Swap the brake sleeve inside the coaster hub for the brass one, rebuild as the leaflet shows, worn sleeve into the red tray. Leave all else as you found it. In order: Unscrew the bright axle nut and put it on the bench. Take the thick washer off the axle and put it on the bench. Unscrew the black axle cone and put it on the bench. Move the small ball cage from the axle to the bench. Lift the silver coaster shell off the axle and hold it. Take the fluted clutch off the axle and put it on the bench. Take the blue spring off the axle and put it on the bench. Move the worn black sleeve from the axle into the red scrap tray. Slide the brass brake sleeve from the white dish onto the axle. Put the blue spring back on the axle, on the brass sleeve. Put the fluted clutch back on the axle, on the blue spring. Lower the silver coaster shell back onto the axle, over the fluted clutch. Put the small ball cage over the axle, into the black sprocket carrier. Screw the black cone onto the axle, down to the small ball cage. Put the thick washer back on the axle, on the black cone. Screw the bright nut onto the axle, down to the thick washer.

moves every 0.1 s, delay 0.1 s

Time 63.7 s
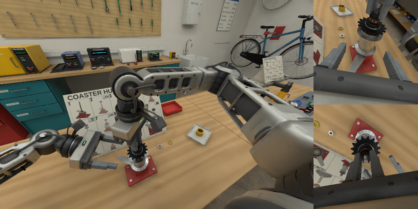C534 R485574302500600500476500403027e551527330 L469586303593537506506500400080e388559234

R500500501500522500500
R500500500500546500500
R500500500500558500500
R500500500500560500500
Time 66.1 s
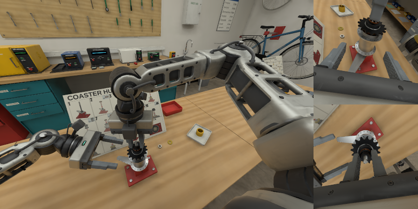C534 R485575302500600500599500489024e552513327 L469586303593537506506500400080e388559234

R500500500500536500500
R500500499500514500485
R500500500
hold
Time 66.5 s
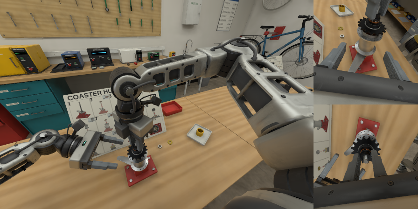C534 R485575302500600500580500439018e552512327 L469586303593537506506500400080e388559234

hold
R500500500500495500500
R500500500500475500500
R500500500500454500500e500504501
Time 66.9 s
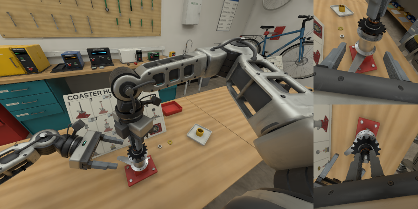C534 R485575302500600500581500441018e552512327 L469586303593537506506500400080e388559234

R500500500500443500500
R500500500500441500500
R500500500500440500500
R500500500500440500500
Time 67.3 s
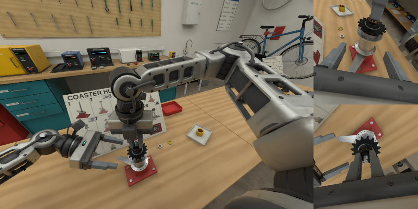C534 R485575302500600500597500523018e552516328 L469586303593537506506500400080e388559234

R501500500500440500500e501505501
R501500500500441500500
R501500500500441500500
R500500500500440500500
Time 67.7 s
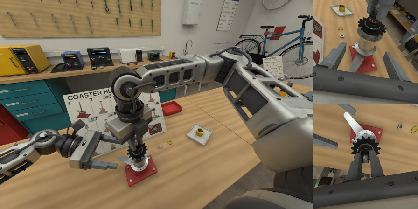C534 R485575302500600500554500584017e552517328 L469586303593537506506500400080e388559234

R500500500500440500500
R500500500500440500500e500505501
R500500500500440500500
R500500500500440500500
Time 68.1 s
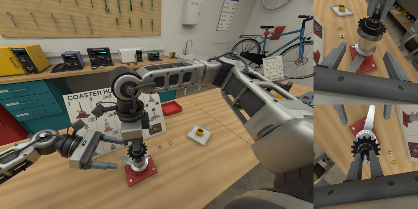C534 R485574302500600500470500595017e552521329 L469586303593537506506500400080e388559234

R500500500500440500500
R500500500500441500500e499502500
R500500500500441500500
R500500500500440500500
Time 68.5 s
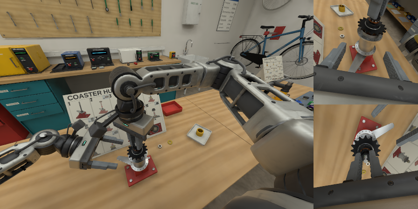C534 R485574302500600500408500539016e552523329 L469586303593537506506500400080e388559234

R500500500500440500500
R501500500500440500500
R501500500500440500500
R501500500500440500500e500502500
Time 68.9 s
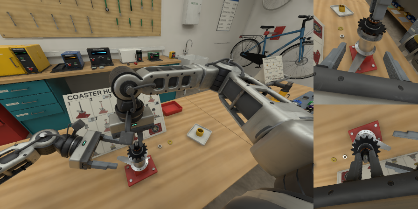C534 R485574302500600500411500454016e551525330 L469586303593537506506500400080e388559234

R501500500500441500500
R501500500500445500500
R501500500500464500500
hold
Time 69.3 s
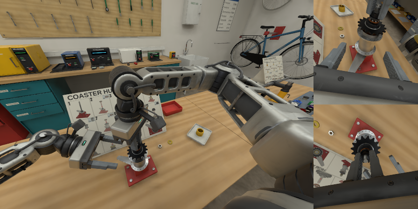C534 R485574302500600500476500403016e551527330 L469586303593537506506500400080e388559234

hold
hold
R501500500500500500510
R501500500500500500508
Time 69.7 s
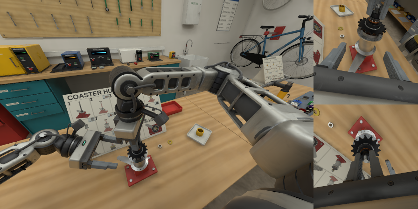C534 R485574302500600500488500401024e551527330 L469586303593537506506500400080e388559234

hold
hold
R500500500500514500500
R500500500500537500500
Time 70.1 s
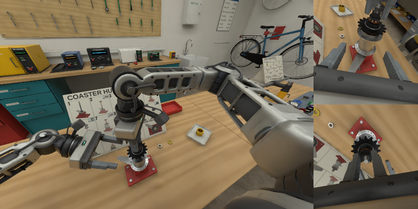C534 R485574302500600500486500401024e551527330 L469586303593537506506500400080e388559234

R500500500500553500500
R500500500500558500500e500492499
R500500500500559500500
R500500500500560500500
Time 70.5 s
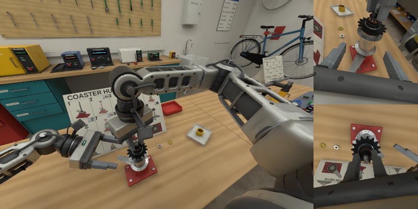C534 R485574302500600500416500446024e551524329 L469586303593537506506500400080e388559234

R500500500500560500500
R500499500500560500500
R500500500500560500500
R500500500500560500500e501491499
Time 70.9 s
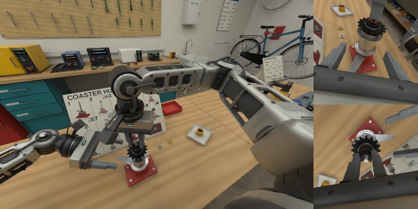C534 R485574302500600500402500520024e551523329 L469586303593537506506500400080e388559234

R500500500500560500500
R500500500500560500500
R500500500500559500500
R499500501500559500500
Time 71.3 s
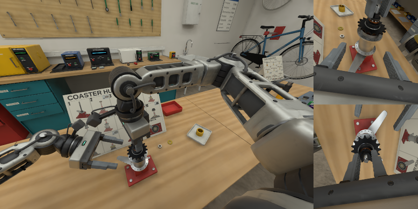C534 R485574302501600500452500588024e552521329 L469586303593537506506500400080e388559234

R500500500500560500500
R500500500501560500500e501492499
R500500500501559500500
R500500499500559500500
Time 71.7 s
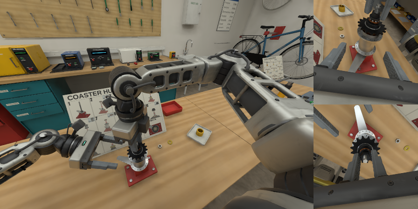C534 R485574302501600500537499593024e552519329 L469586303593537506506500400080e388559234

R500500500500560500500e500491498
R500500500500560500500
R500500500500560501500
R500500500500560500500
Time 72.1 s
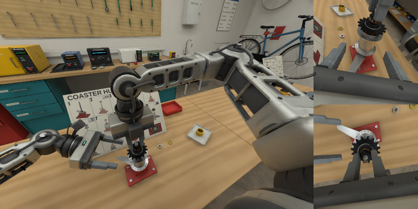C534 R485574302500600500595500532024e552515328 L469586303593537506506500400080e388559234

R500499500500560500500
R500500500500559500500e499490497
R500500500500546500500
R500500500500523500500
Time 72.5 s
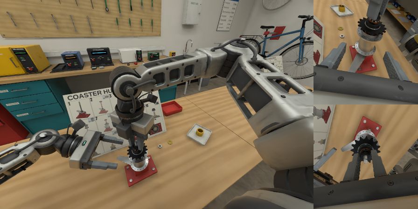C534 R485574302500600500586500450024e552512327 L469586303593537506506500400080e388559234

R500500500500507500485
hold
hold
hold
R500500500500486500500
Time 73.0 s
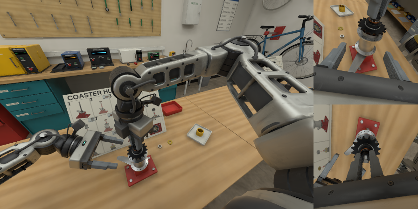C534 R485574302500600500580500439016e552511327 L469586303593537506506500400080e388559234

R500500500500463500500
R500500500500447500500
R500500500500442500500
R500500500500440500500
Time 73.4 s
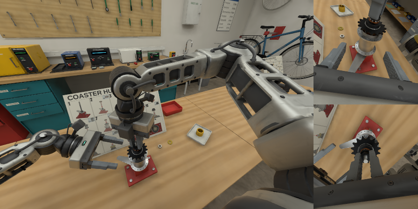C534 R485574302500600500598500480017e552513327 L469586303593537506506500400080e388559234

R500500500500440500500e500505501
R500500500500440500500
R501500500500441500500
R501500500500441500500
